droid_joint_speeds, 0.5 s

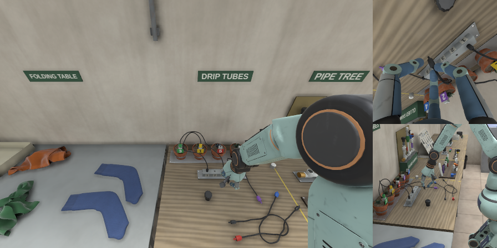R joints 0 19 122 -6 12 -8, 474 -6 932, 33 -2 -94, 92 24 31, 19, tips 0 -34 147, 9 2 146, -8 2 146. Torso joints 282. Base. Camera 60 210 1550, 82 0 -58, 0 -100 0

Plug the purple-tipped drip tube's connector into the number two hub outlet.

[-0.10, 0.17, 0.08, 0.13, -0.78, 0.25, 0.97, 0.000, 0.000, 0.000, 0.000, 0.000, 0.000, 0.000, 0.000, 0.000, 0.000, 0.000, 0.000, 0.000]
